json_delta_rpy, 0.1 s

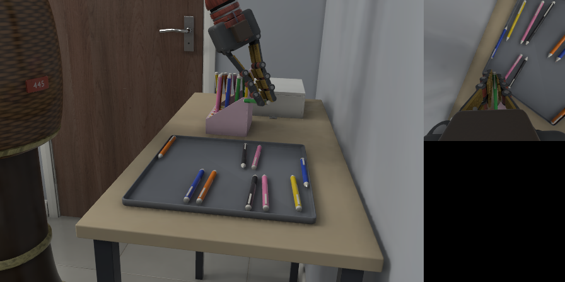R 663 183 144, 44 12 -89, -63 -67 -40, 9. Base. Camera 893 -656 347, -36 87 -34, 92 39 2

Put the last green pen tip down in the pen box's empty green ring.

{"arm": {"position": {"x": -7.5, "y": 5.1, "z": 4.0}, "rotation": {"roll": -0.3, "pitch": -2.4, "yaw": 2.5}, "grip": 0.00}}
